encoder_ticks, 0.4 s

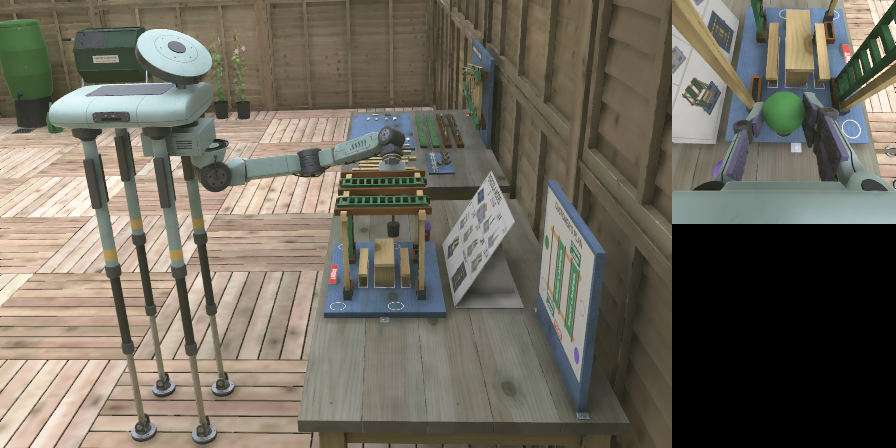R joints -29 85 63 68 70 84 48, 855 -186 157, 2 -70 -71, -100 -3 0, 46. Torso joints 615. Base. Camera 857 -2210 962, -9 92 -39, 100 8 -4
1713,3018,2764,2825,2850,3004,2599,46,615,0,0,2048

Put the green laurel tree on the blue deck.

1714,2996,2776,2836,2861,2988,2608,43,615,0,0,2048
